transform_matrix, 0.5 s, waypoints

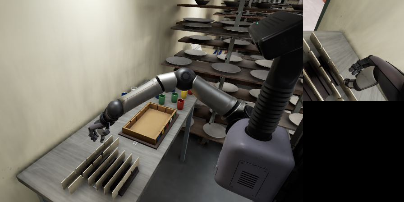R 624 57 133, -1 0 -100, 98 18 -1, 21, tips 13 22 105, 18 56 106, 3 56 106, -10 56 102. Base. Camera 150 493 696, 38 -77 -50, -89 -46 4
matrix: -0.183 0.983 -0.011 0.624 0.983 0.183 -0.002 0.057 0.000 -0.011 -1.000 0.133; gripper: 0.021; thumb: 0.013 0.022 0.105; index: 0.018 0.056 0.106; middle: 0.003 0.056 0.106; ring: -0.010 0.056 0.102
base: 0.000 0.000 0.000

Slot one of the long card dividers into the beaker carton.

matrix: -0.234 0.972 0.001 0.649 0.972 0.234 -0.003 0.104 -0.003 0.000 -1.000 0.081; gripper: 0.018; thumb: 0.013 0.024 0.105; index: 0.018 0.055 0.106; middle: 0.003 0.055 0.106; ring: -0.010 0.055 0.102
